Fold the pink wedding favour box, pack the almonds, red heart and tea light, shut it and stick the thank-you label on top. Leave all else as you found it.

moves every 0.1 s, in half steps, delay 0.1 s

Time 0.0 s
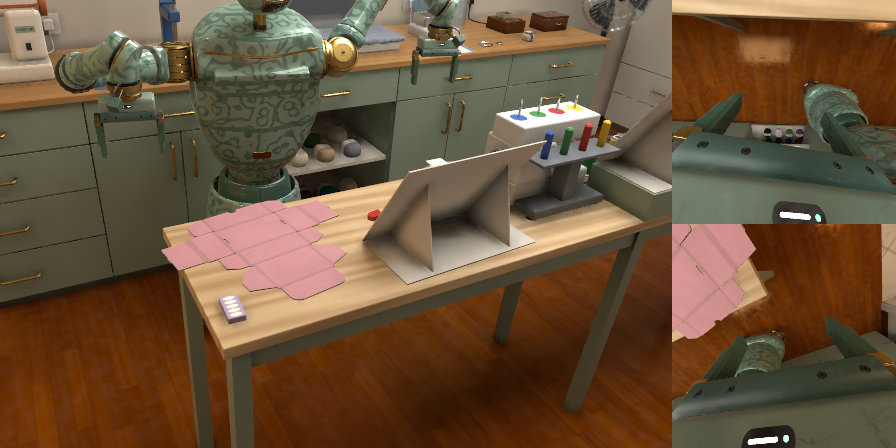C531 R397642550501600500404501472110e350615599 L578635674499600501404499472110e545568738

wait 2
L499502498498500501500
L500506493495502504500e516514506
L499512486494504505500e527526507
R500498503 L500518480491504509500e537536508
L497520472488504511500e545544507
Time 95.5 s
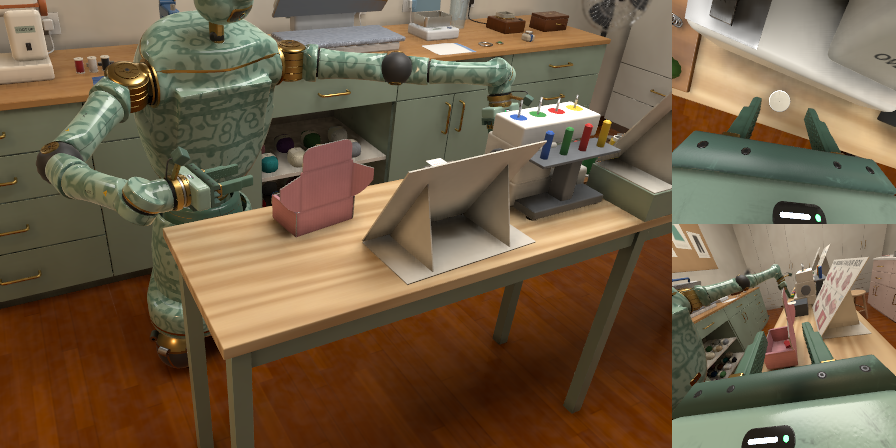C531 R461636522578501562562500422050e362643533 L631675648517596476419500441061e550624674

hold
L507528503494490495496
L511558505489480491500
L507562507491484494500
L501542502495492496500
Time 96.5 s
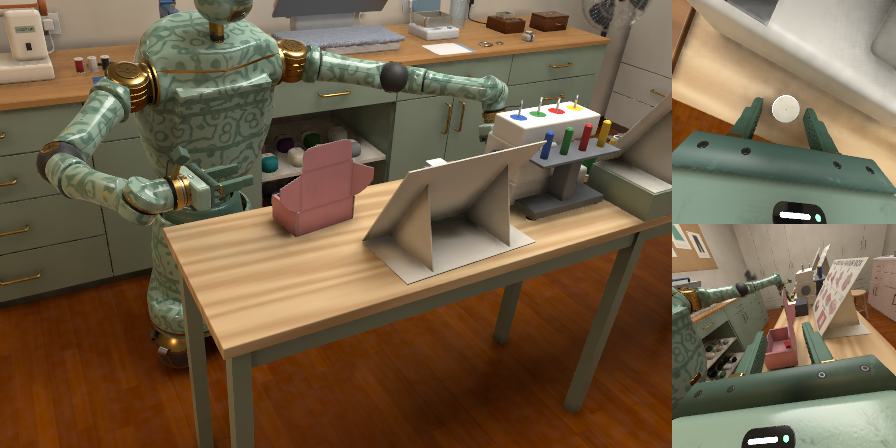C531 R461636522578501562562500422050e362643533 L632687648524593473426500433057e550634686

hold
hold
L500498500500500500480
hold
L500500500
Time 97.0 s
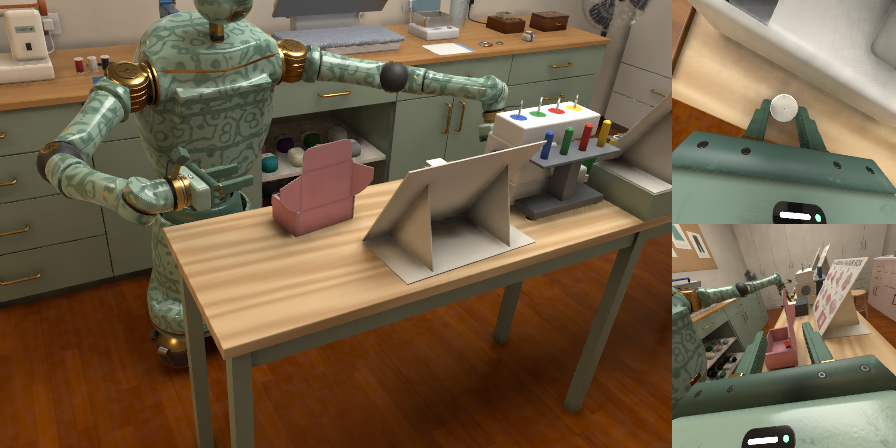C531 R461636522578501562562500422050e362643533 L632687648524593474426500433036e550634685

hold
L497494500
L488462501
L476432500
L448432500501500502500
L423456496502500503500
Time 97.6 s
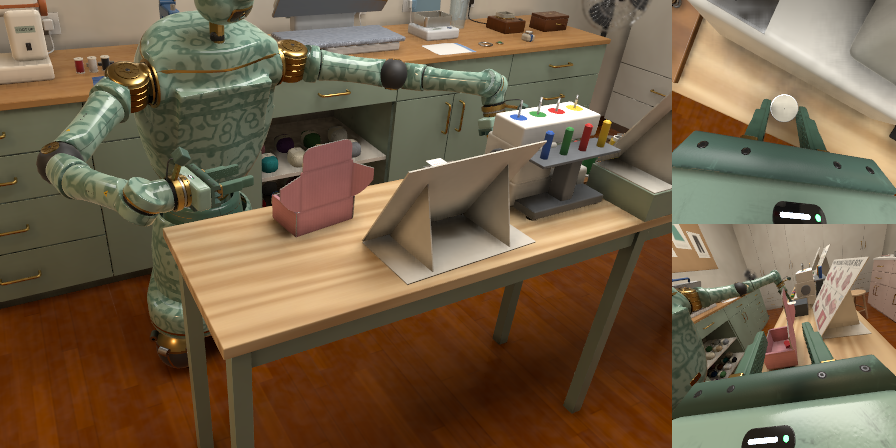C531 R461636522578501562562500422050e362643533 L629678648525593474426501433036e549632695

L405470495504498505500
L395472494502498506500
L390470495502498506500
L390472495502500506500
L393476486504500505500
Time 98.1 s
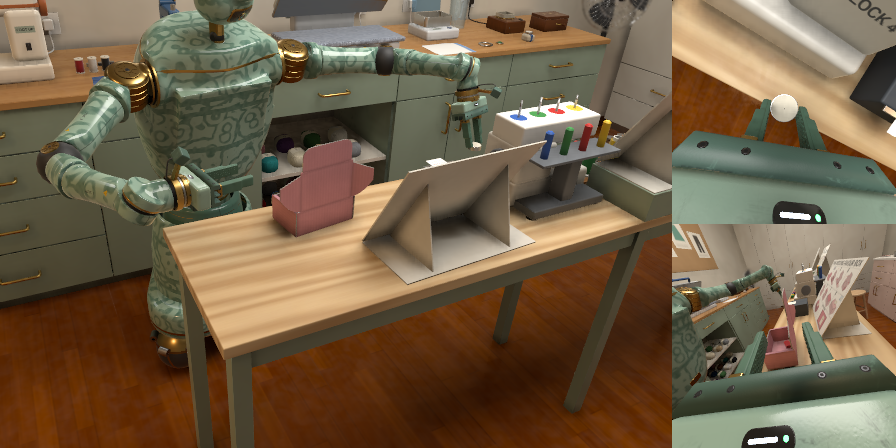C531 R461636522578500562562500422050e362643533 L606671647523594476427501431036e544629713

L397482473504500505500
L400488461505502506500
L400492454505504506500
L401494448504504505500
L401496448504504505500
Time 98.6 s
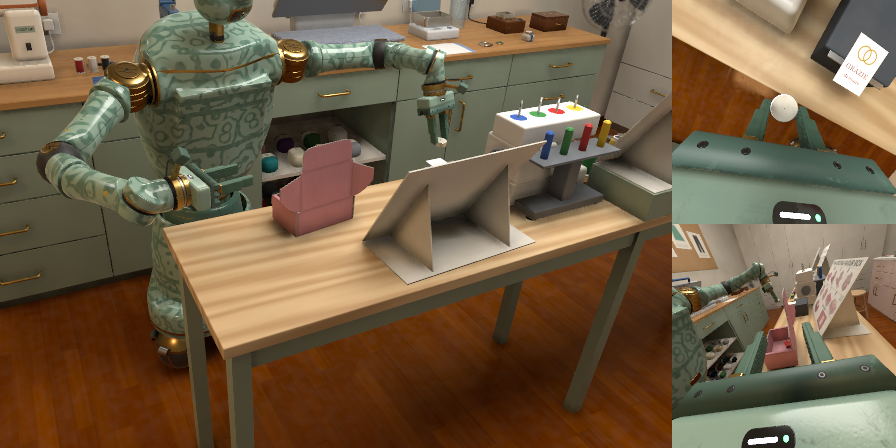C531 R461636522578501562562500422050e362643533 L577666638519596480426501432036e543627716

L402496450504504505500
L401496448504504505500e519502454
L401494448504504505500
L401494448504504505500
L403496447505504506500
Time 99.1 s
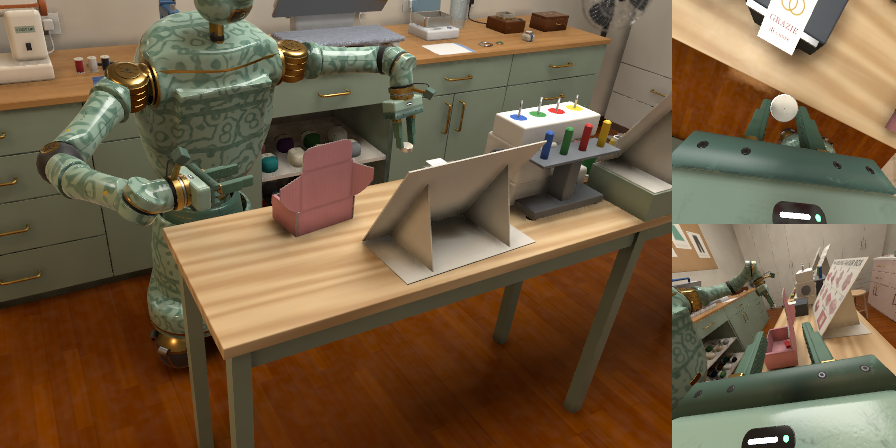C531 R461636522578501562562500422050e362643533 L554665626516597482425501434036e546628707

L407496443505504506500
L418498434506504505500
L427500422507506507500
L432502416509506509500
L432502416507506507500
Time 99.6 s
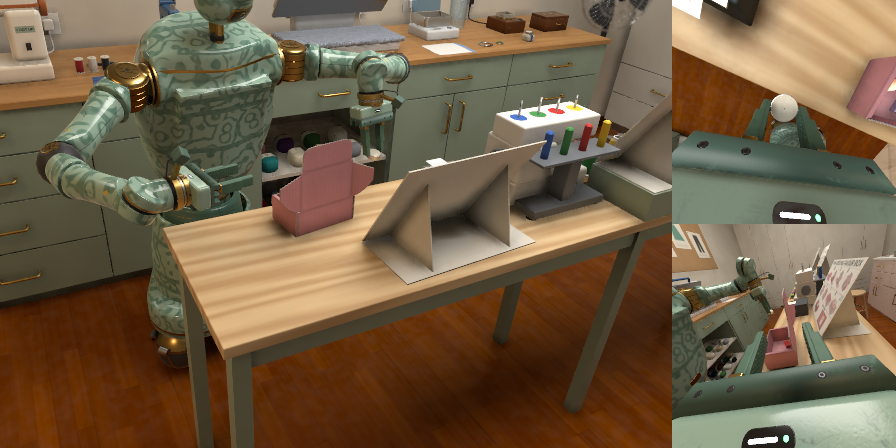C531 R461636522578501562562500422050e362643533 L529665607510599488422501438036e550627676

L431502414507506507500
L431502414507506507500
L429504418500504503500
L425504423492502496500e464508412
L421504428486500491500
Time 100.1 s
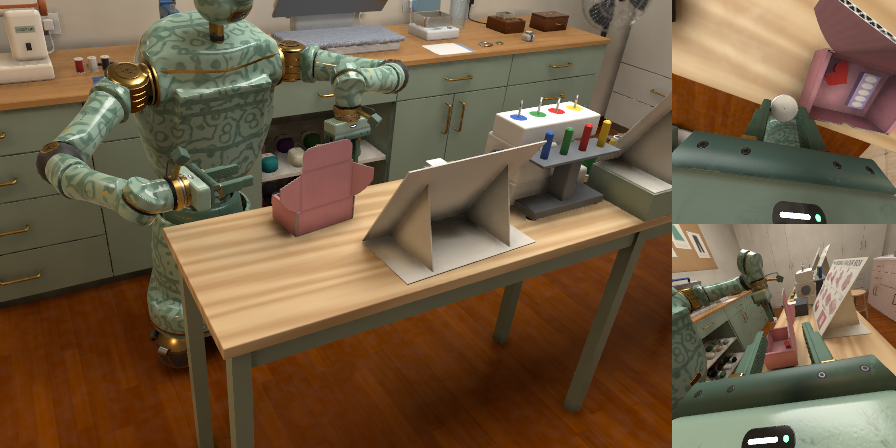C531 R461637522578501562562500422050e362643533 L511666585506600493419501441036e543625648

L420506430483500490500
L441504449485500493500
L474502477
hold
hold
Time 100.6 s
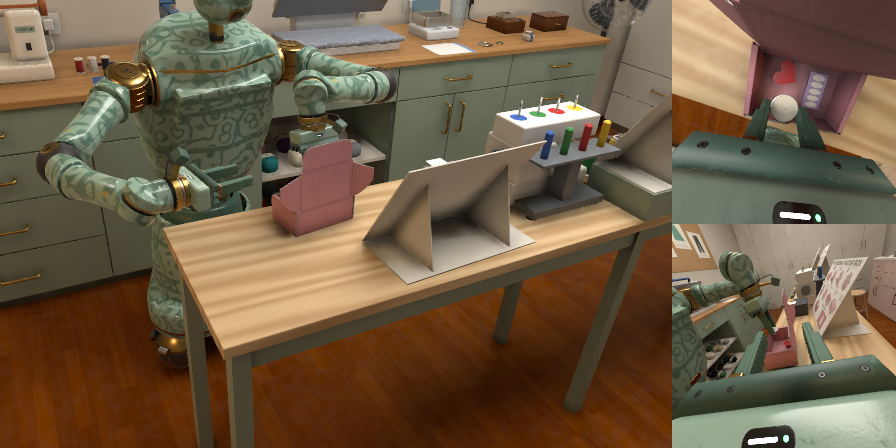C531 R461636522578501562562500422050e362643533 L497667572512598484419500441036e536625637

hold
hold
L501532502499500498500
L501564502496500495500e501554504
L500574500495500496500e499564506
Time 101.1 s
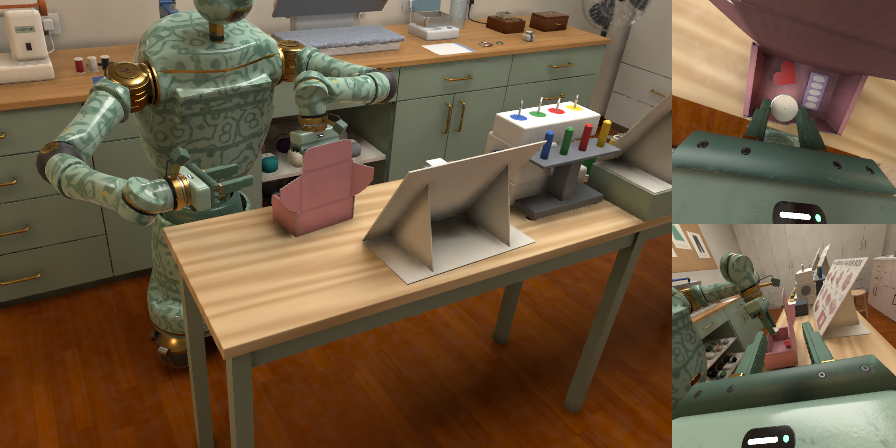C531 R461636522578501562562500422050e362643533 L497672573513598483419500441036e536631638

L500562500496500498500e497554507
L500546500
L498530501
L498514501
R504500505 L500504503499500498510
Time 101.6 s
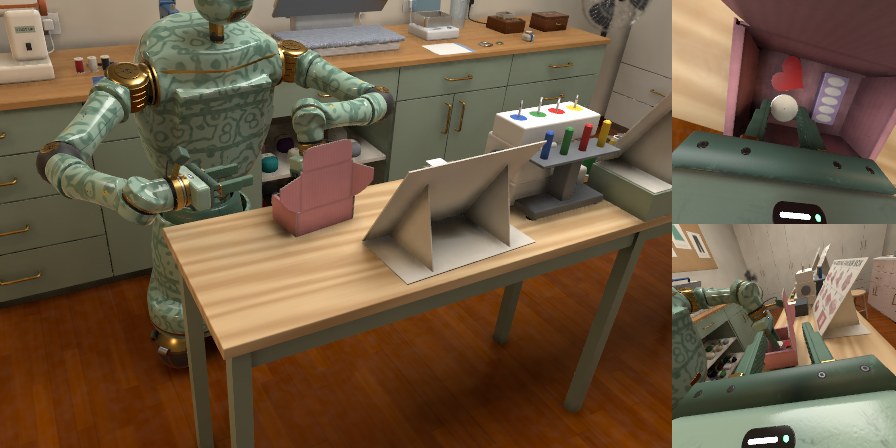C531 R461636522578501562562500422050e362643533 L497684572514597481419500441036e536639639

R528498525500502500500 L501500502500500500507
R553498546500504500500 L500494500
R565498556500504500500 L500468500
R567498555499504498500 L500438503
R565498556500504500500 L505418506496500498500
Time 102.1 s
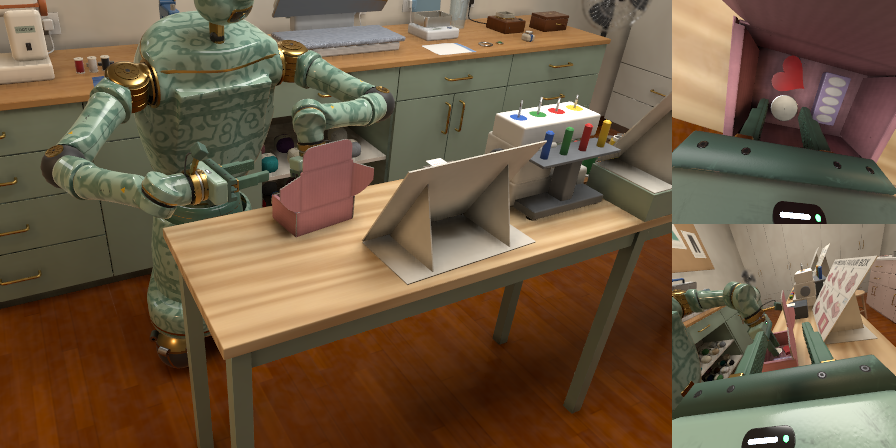C531 R472636531579501561561500421050e366645533 L497681572514597481419500441043e537635638

R560498553500504500500 L515420514494500495487
R539498534 L545452534487500489500e531480549
R514500512 L567486548481500487500e542516578
L551502537486500491500e530522562
L519502516
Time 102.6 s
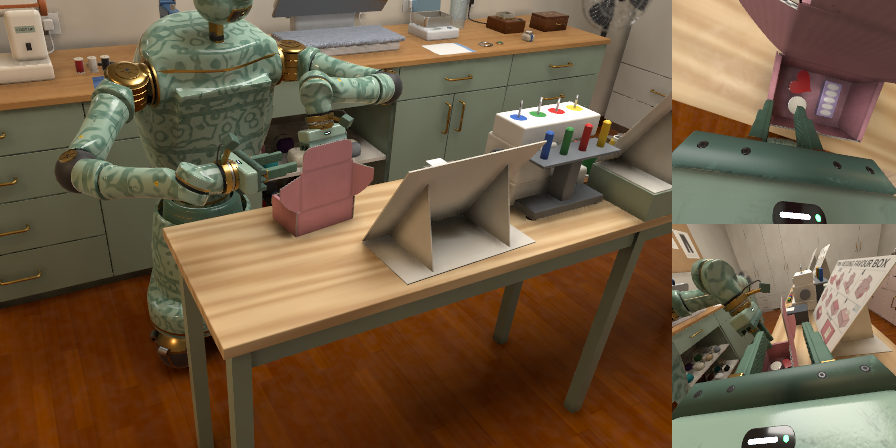C531 R482636540581500559559500419050e371647533 L507669580521593470419499441030e544631651

hold
hold
L500524500500500500496
R504498505 L500548500
R523498518 L500560500
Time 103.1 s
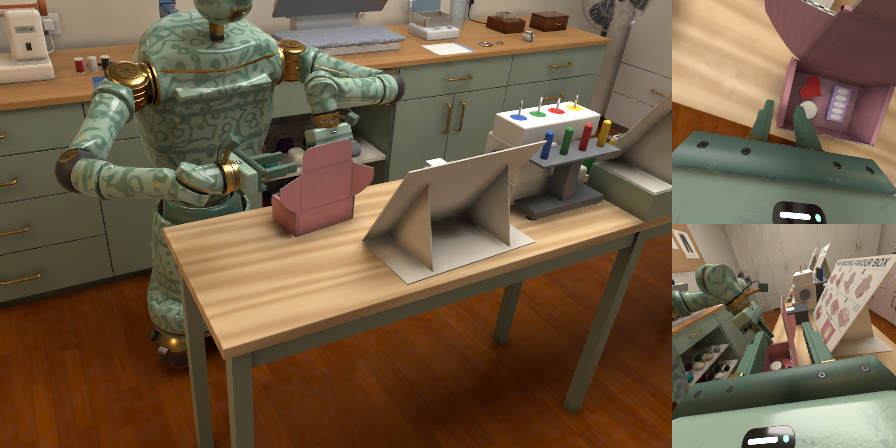C531 R482636540581500559559500419050e371647533 L508672580521593470419500441026e544634651

R546498533 L500554503
R558498542 L500534503
R554498540500502500460 L498512501500500500474
R533498525500502500460
R513500511500500500460 L498498501
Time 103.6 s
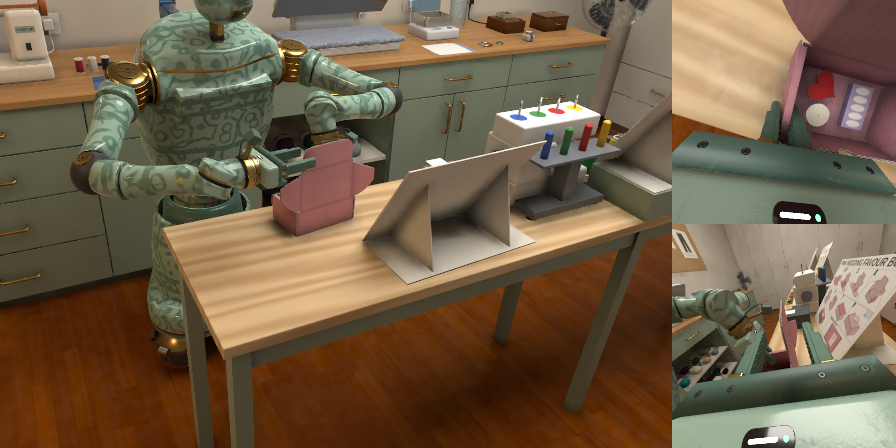C531 R494636548581500559559500419030e380647533 L508681580522593470419500441009e543640652

R501500502500500500486
R497500502495500496500
R493502507474500482500
R489504515451500466500
R485508521440500457500
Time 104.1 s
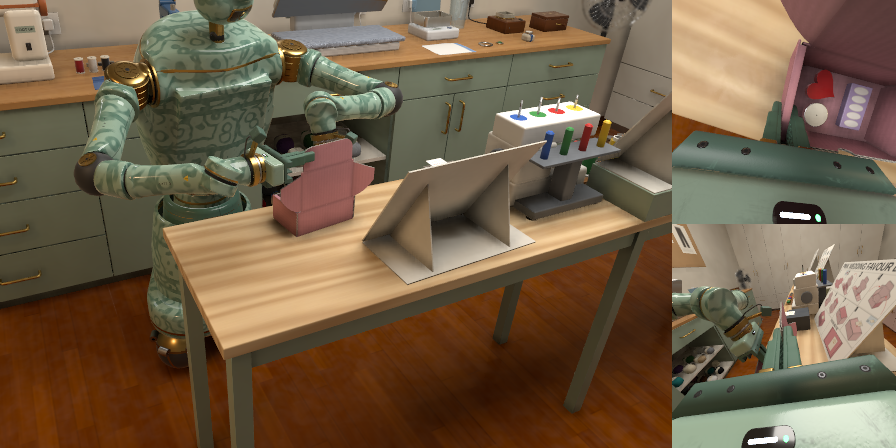C531 R494636550581500559558485420002e379649534 L508681580521593470419500441009e543640652

R485510521436500455500
R487514517436500455500
R491518514436500455500
R491520514436500455500
R492522513436500455500
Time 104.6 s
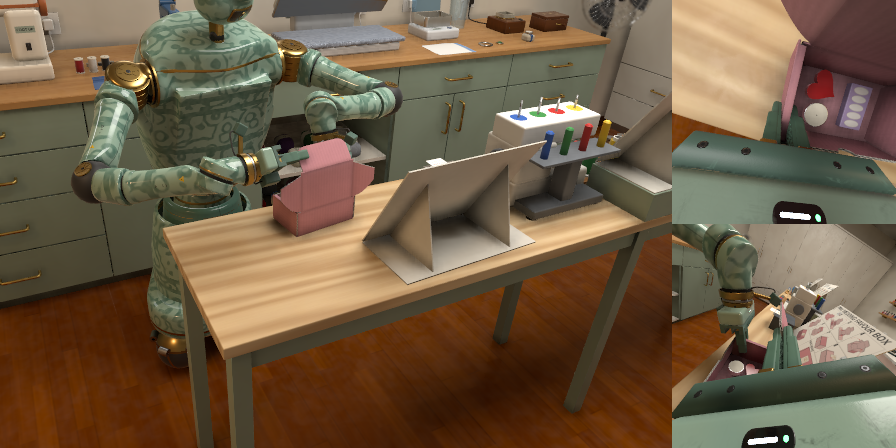C531 R490639554581500558539425446002e376656537 L508681580521593470419500441009e543640652

R494524509435500458500
R495524506435500458500
R496526505435500458500
R498526504434500456500
R502526499434500456500
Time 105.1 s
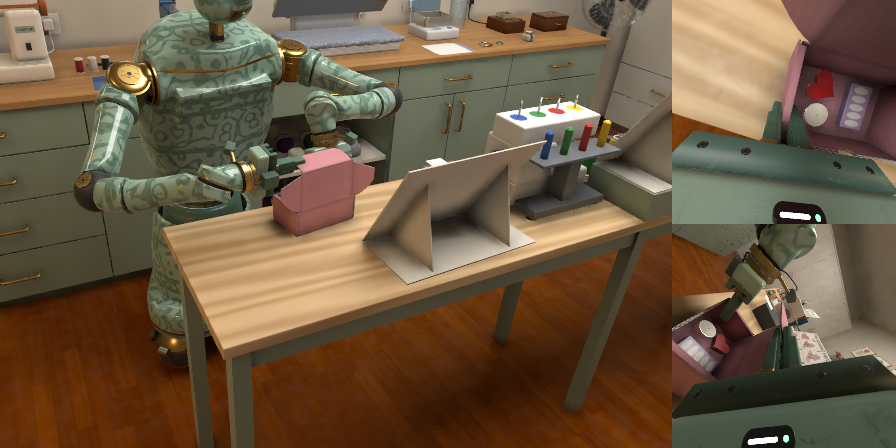C531 R489645556581500558506401491002e376662539 L508681580521593470419500441009e543640652

R505524496437500457500
R505524494437500457500
R507524493435502458500
R509520489435502458500
R511518487435502458500
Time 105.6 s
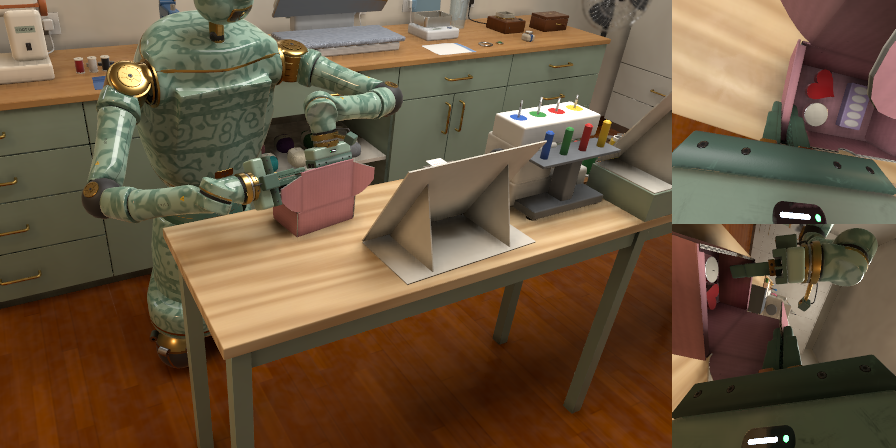C531 R490651555581499558463422550002e379669544 L508681580521593470419500441009e543640652

R511516485438500458500
R511514485440502462500
R507508490461502476500
R504502495485504493500
R497496502517504517500
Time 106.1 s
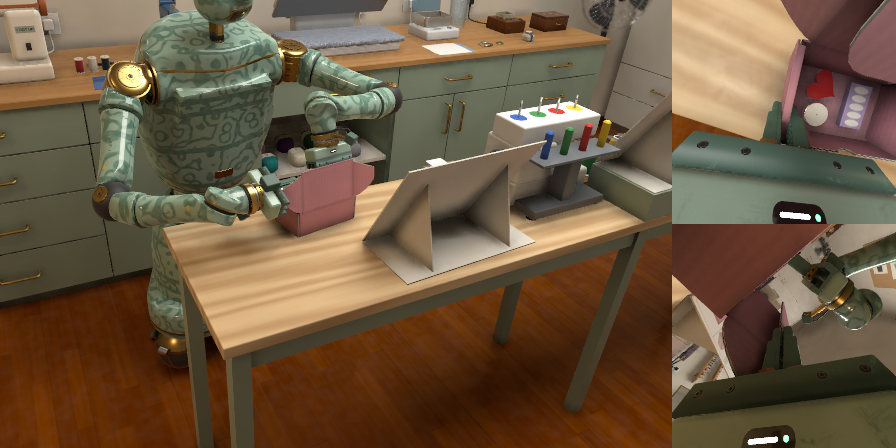C531 R492655552581498559444464575002e382671545 L508681580522593470420500440009e543640652

R491490509543504536500
R488486514557502545500
R486484515561502547500
R480482507560502546500
R469482495555502542513
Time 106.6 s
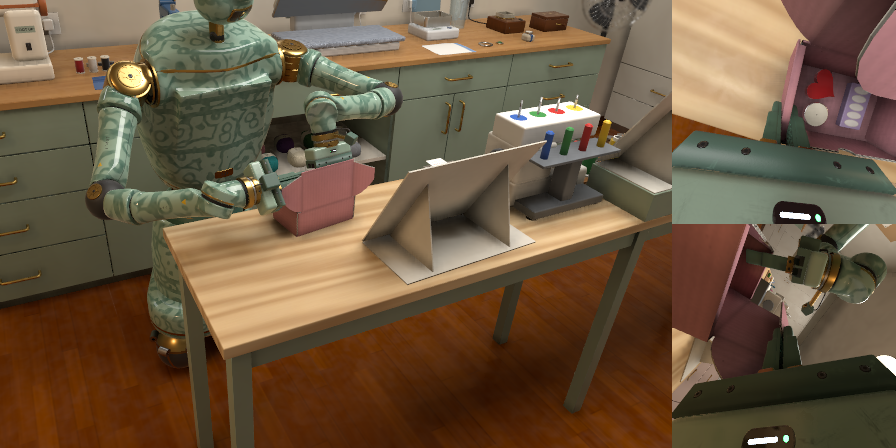C531 R490651555581499558464421550002e377668543 L508681580521593470419499442009e543640652

R447490474527502520500
R432500460492506496500
R441512456449514487500
R460518458417522491495
R471520459399526494500
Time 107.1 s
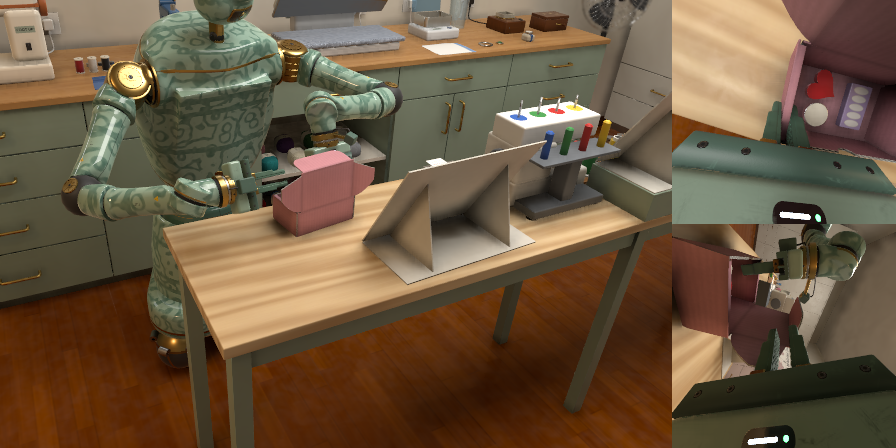C531 R478651547585504552474417549015e365666542 L508681580521593470419499441009e543640652

R474520460396528496500
R475520462402530497500
R478518466409528497490
R486508481439518497500
R494500492473508500500
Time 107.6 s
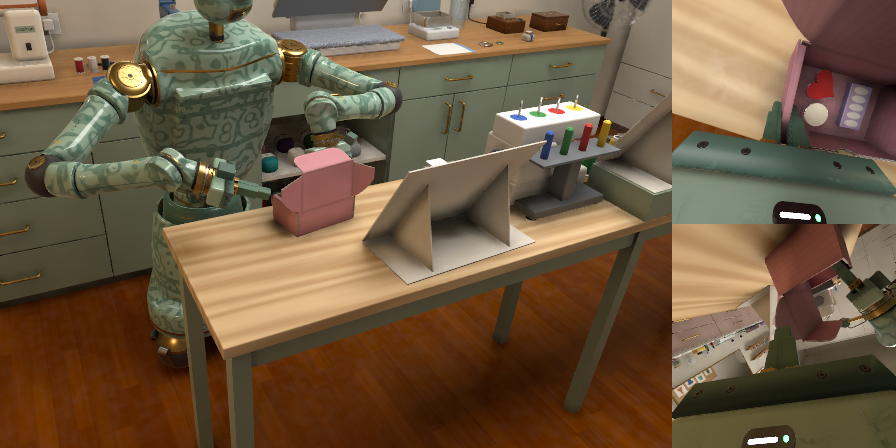C531 R471657537595530511492488599000e349654541 L508681580521593470419500441009e543640652

R498500497493502500500
hold
hold
hold
R516510478
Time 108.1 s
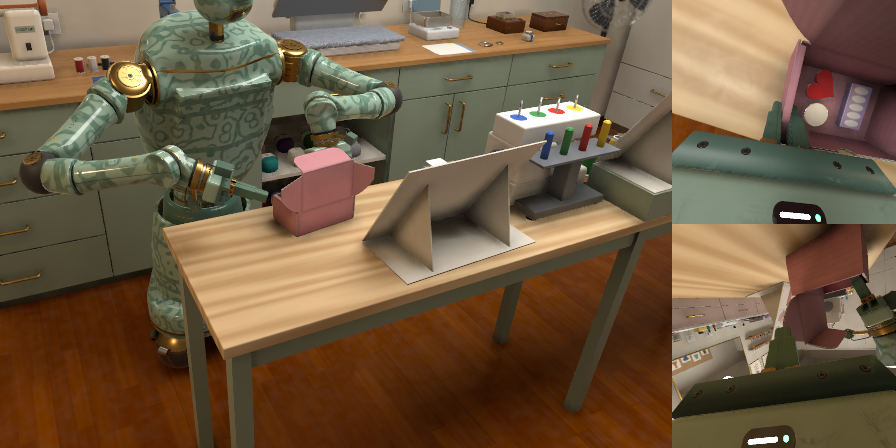C531 R471657536595530504496501600000e347653541 L508681580521593470419500441009e543640652

R534520458500498500500
R553516467
R559506492
R544498517
R522498534
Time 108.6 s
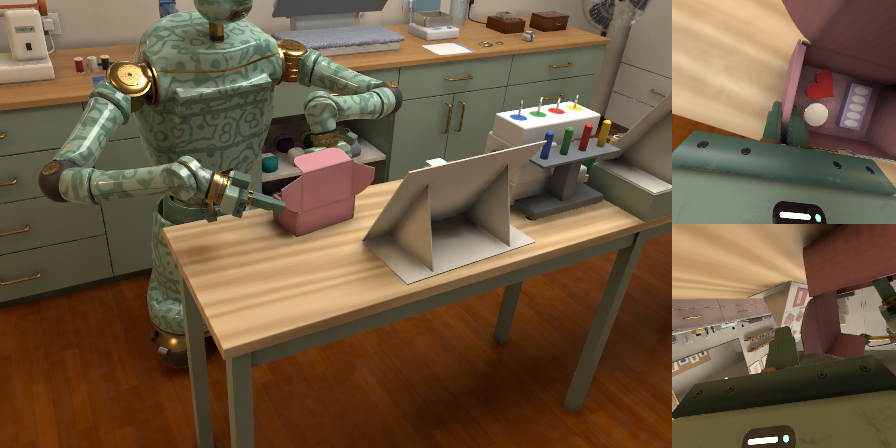C531 R483660532595530505494500600000e360657539 L508681580521593470419499441009e543640652

R499498543
R488498545
R485498548
R492500550
R505498551
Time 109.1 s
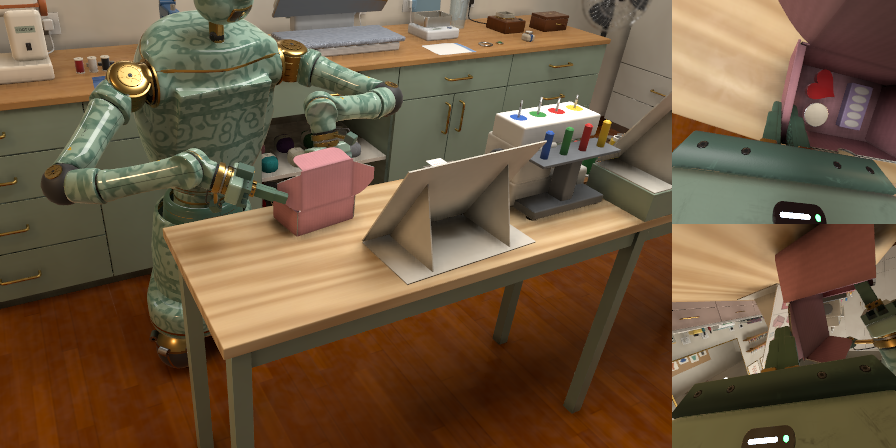C531 R481660541595530504495501600000e358658540 L508681580521593470419500441009e543640652

R517498552
R528498549
R537500545
R542498534
R542498521
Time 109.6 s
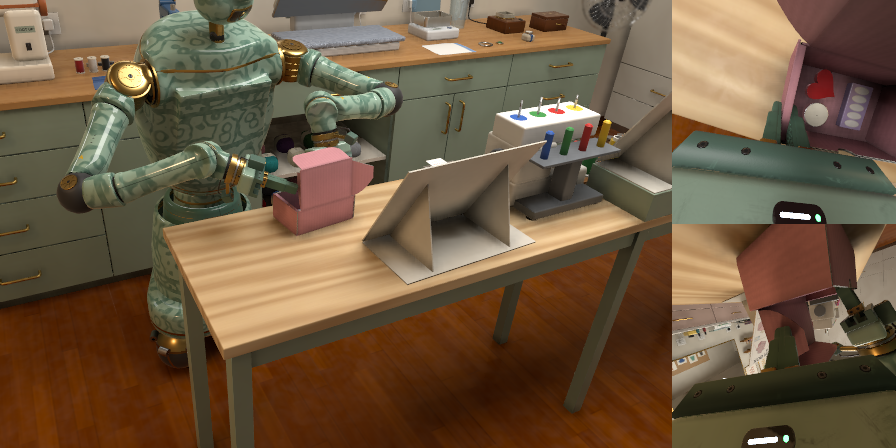C531 R487660553595530504495501600000e365664542 L508681580521593470419499441009e543640653

R538500502
R533500488e531492492 L498498501499502498500
R524498482
R516498484
R507498490
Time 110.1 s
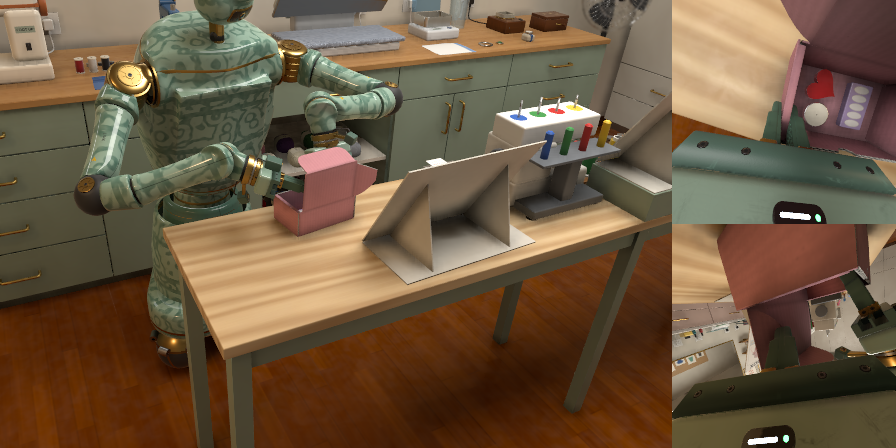C531 R496660551595530505495500600000e375665541 L508681580522593470419500441009e543640652

R497498500
R466498525
R432498546
R413502540
R410506518
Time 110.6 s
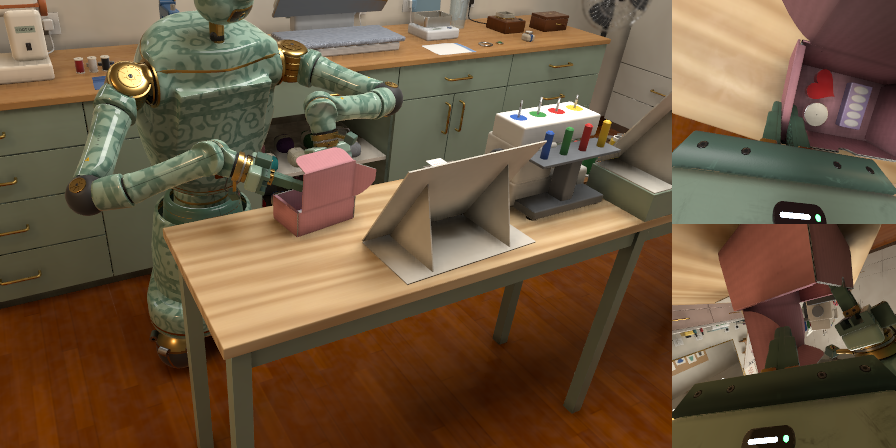C531 R487660557595530505495500600000e369666542 L508681580522593470419500441009e543640652

R416516486500494503500
R428524465498486504510
R457532464497476507508
R484532474497466510500e493460483
R500534483497458512535e526488484
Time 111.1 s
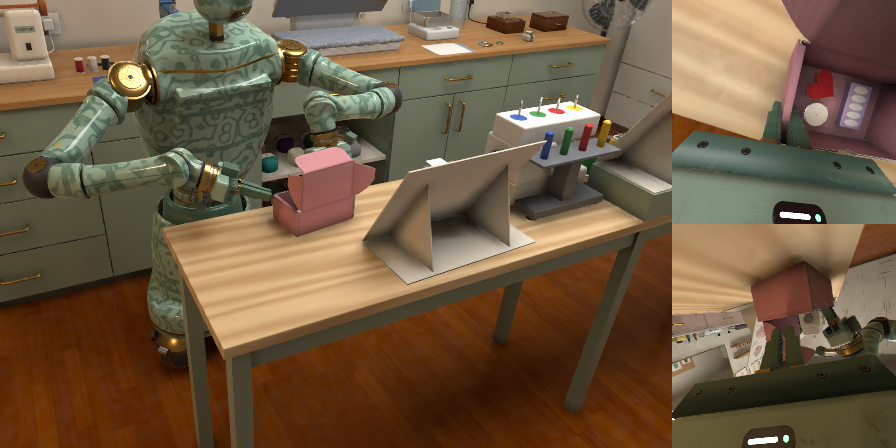C531 R471667551592535519479502598006e348655541 L508681580522593470419500441009e543640652

R502540486495446514500
R502544486493436515540 L500498500
R502544486493432515534
R502542486493438515540
R500528490494458509535
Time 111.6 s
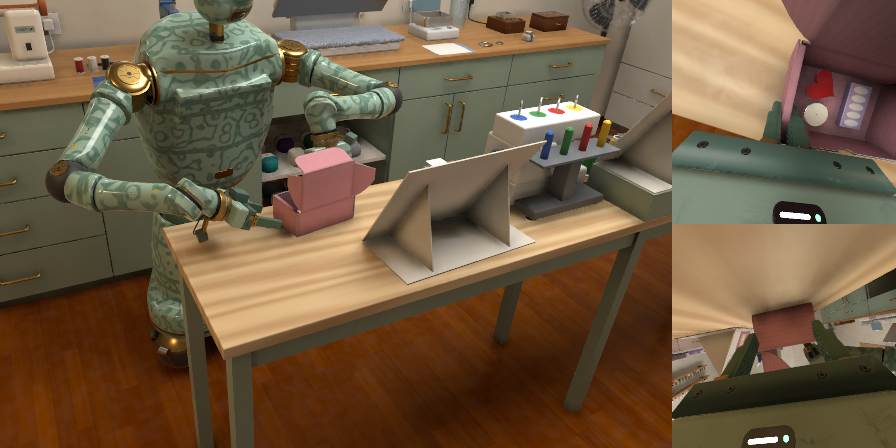C531 R472679547565548560432501573104e367655536 L508681580522593470419500441009e543640652

R498512497496480505500
hold
hold
R500500500
hold
R501500502
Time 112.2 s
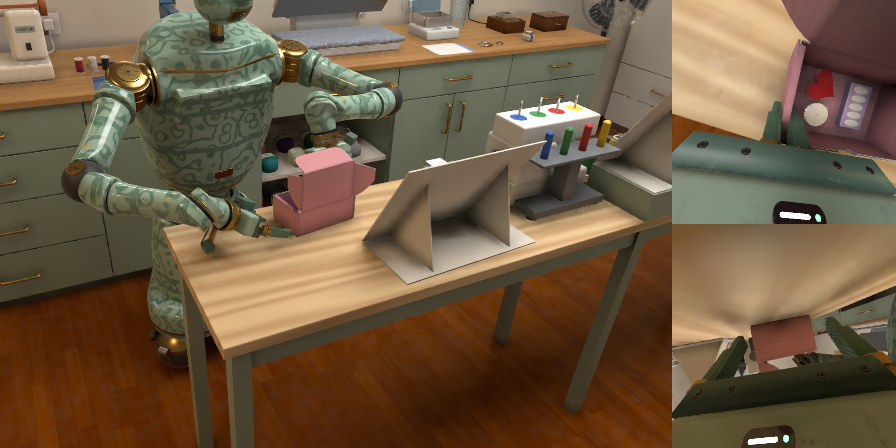C531 R472680546558550564426500567110e372654535 L508681580522593470419500441009e543640652

R515502511
R531506522
R541506527
R540506528
R522504524
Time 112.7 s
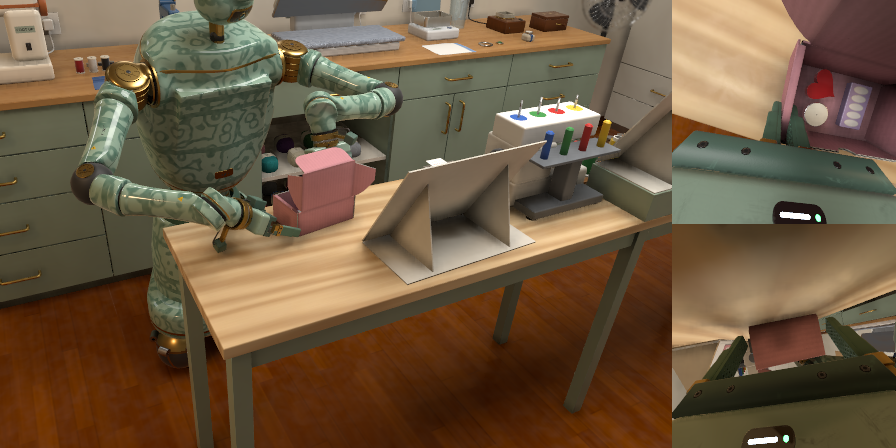C531 R479682551558550565426500567110e378655536 L508681580522593470419500441009e543640652

R501502522500504500500
R497500517500512500500
R502498513500520500500
R507498513499524498500
R508498511499524498500
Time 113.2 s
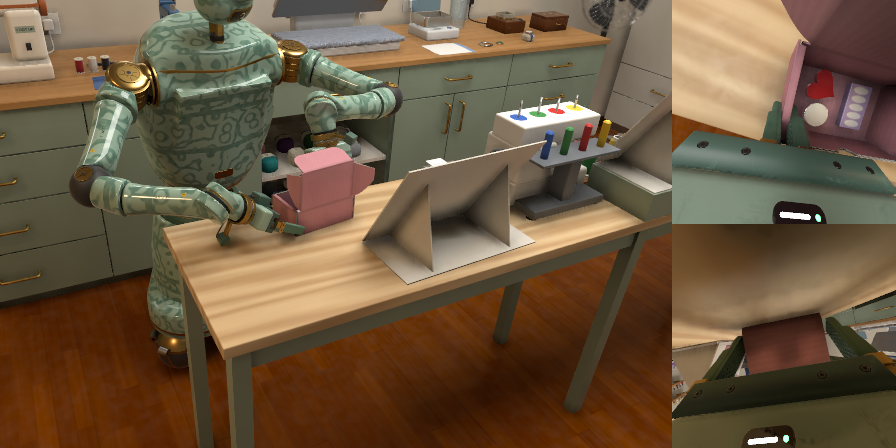C531 R481682555566550556435500576110e373658537 L508681580521593470419500442009e543640652

R518500514500516500500
R528502519
R534502523
R530502521 L500498500500500500517
R518500514
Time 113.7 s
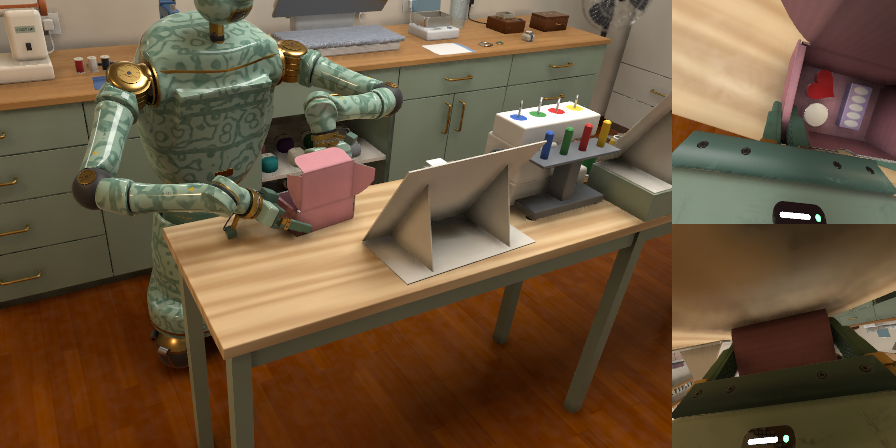C531 R487683559570550551441500580110e377659538 L508681580522593470419500442013e543640652

L498500501
hold
R499498498500500500489 L498498501
R500500497 L500478500
R502502496 L501456502
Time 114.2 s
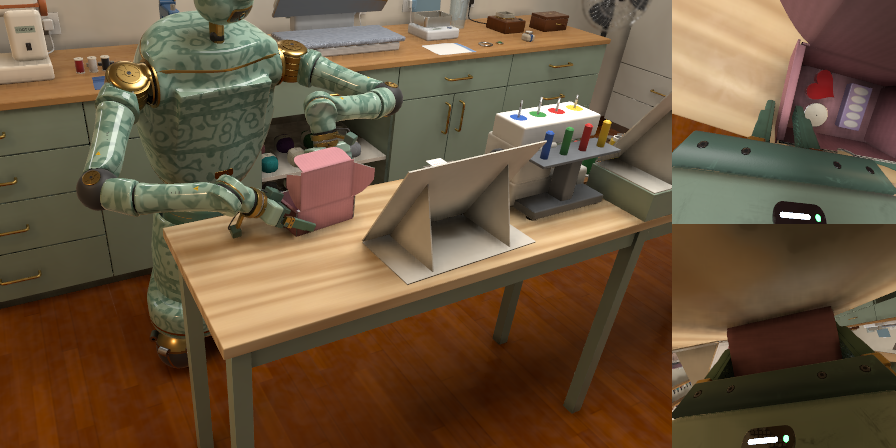C531 R488683559570550551440500580106e378660538 L508681580522593470419500442026e543640652

L501432502
L503422500497500502500e504452499
R500502500 L527438503484504516500e518500549
L556464506467508533490e527554606
L577482511459510542500e523576638
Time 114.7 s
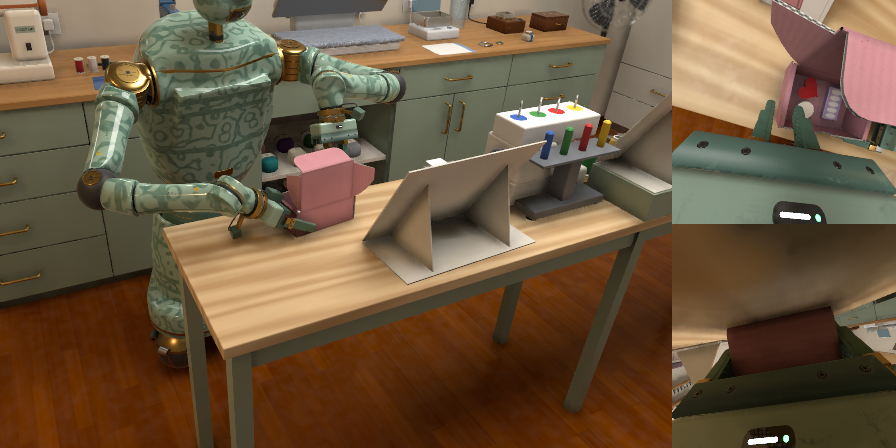C531 R488683559570550551440500580106e378659538 L514665581510591459418484445026e547636662

L580484509455510540474
L577484494461506531500
L572488477472500523500
L564494456485490513500
L556498437494486505500
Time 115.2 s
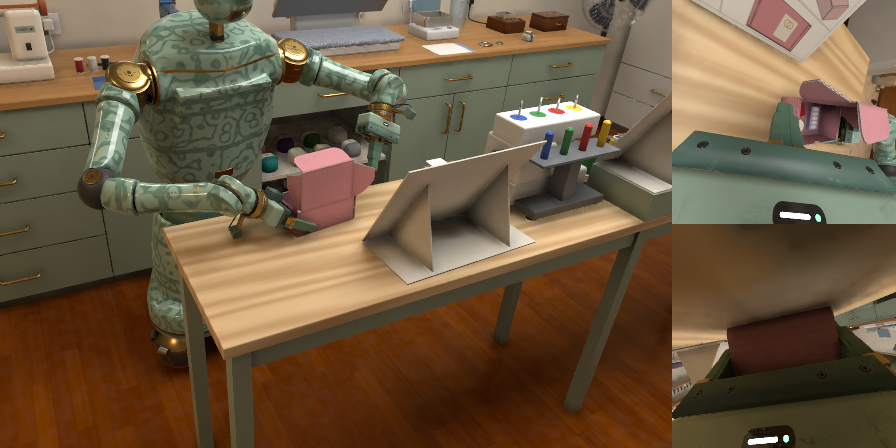C531 R488683559570550551441500580106e378659538 L533662577487575435426449456000e547647680

L528498423497496500500
L499500420499508498500
L473500445499520498500
L458498479499528498500
L459500512502520499500
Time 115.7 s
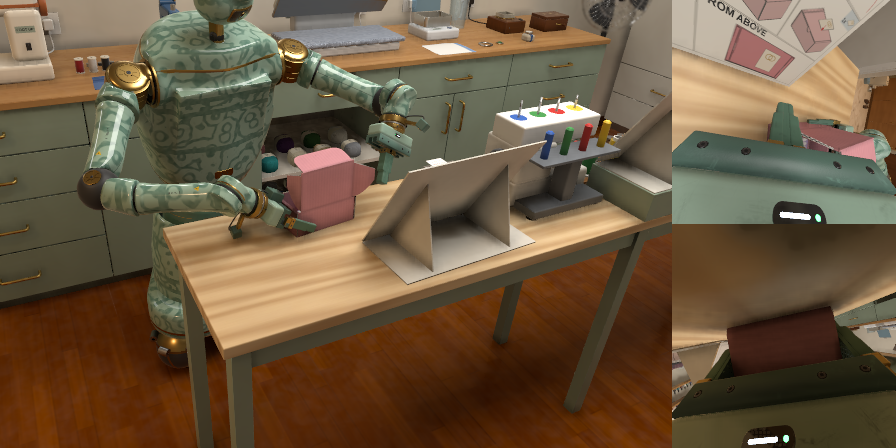C531 R488683559570550551441500580106e378659538 L532662562480574436422448464000e545648665

L465502530
L465504537
L463504534500502500500
L470504519
L482504506
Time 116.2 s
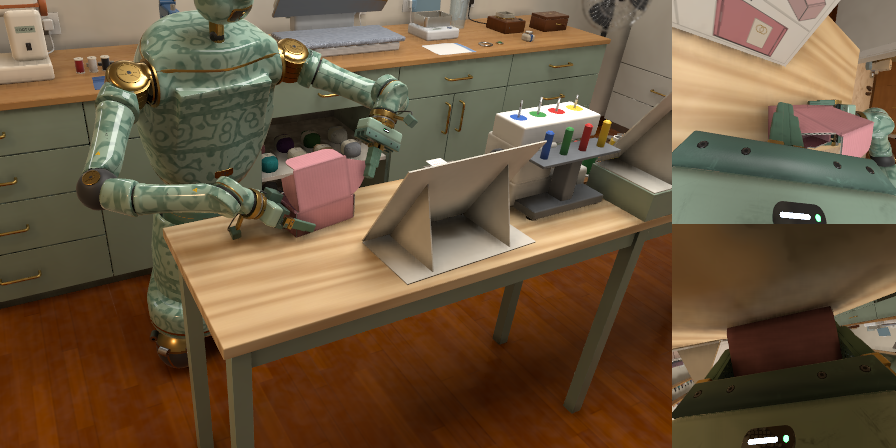C531 R488683559571549551441501581106e378660538 L525661570478574437421448467000e546648672

hold
R501504504500498500500
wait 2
L479502508
L462502515
L451502511
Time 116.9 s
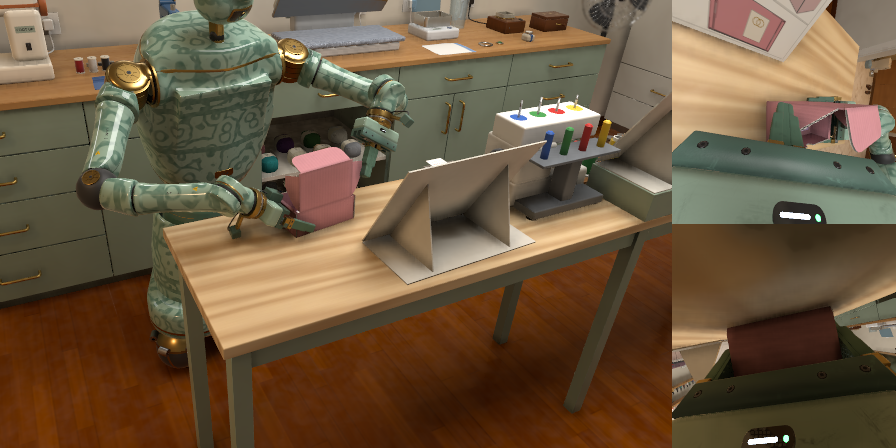C531 R488683559570550550442501581106e378660538 L523662571478574437421448467000e546648673

L447500499
R502504503 L446500487
L449500477
L457500472
L468498466
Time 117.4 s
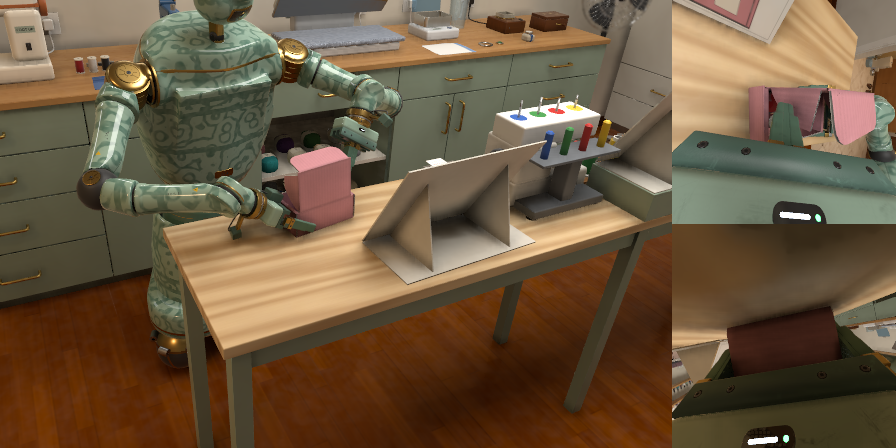C531 R488683559570549552440501580106e378660538 L510662569478574437421449467000e545649666

L488500462
L501500464
L509500471
L512498479
L509498489
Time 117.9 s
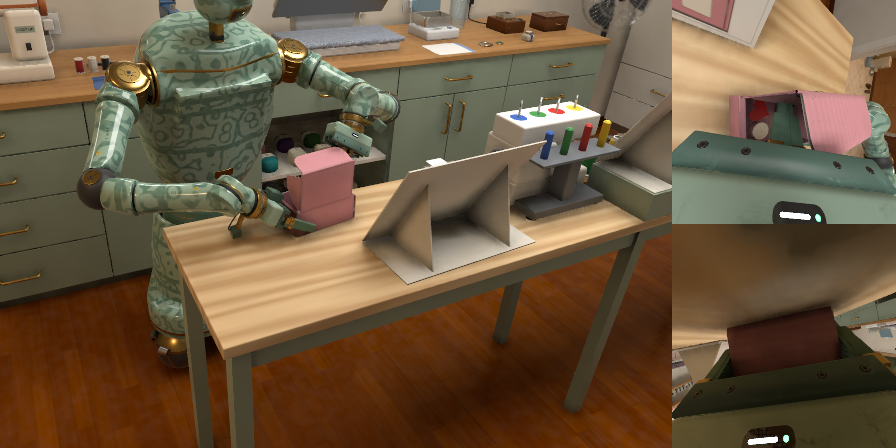C531 R489683559570550550441501581106e378659538 L508662560478574437421449467000e543649658

L501500502
L485498541e508508529
L471496580
L471486593499506496500
L476476579500518490500
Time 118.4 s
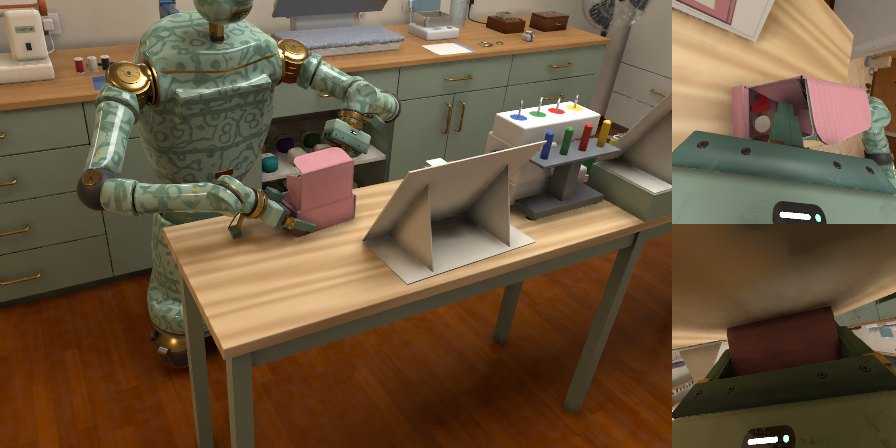C531 R489683559570550551441501581106e378660538 L505661570478574437420449468000e546649667

L484468546499536478500
L493464517497552468510
L497462502496562464509
L497462500496564461500
L496460498496564461505
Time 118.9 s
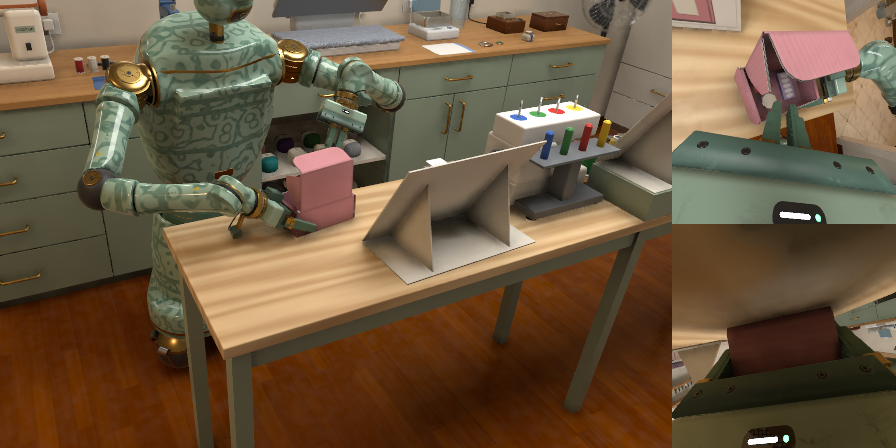C531 R489683559570550551441501581106e378660538 L503652578473579445405470505008e547641665

L496460498495562462510
L497462500496562464500
L497462500498562462506e491470460
L497462500496562461500
L496464495498560462506
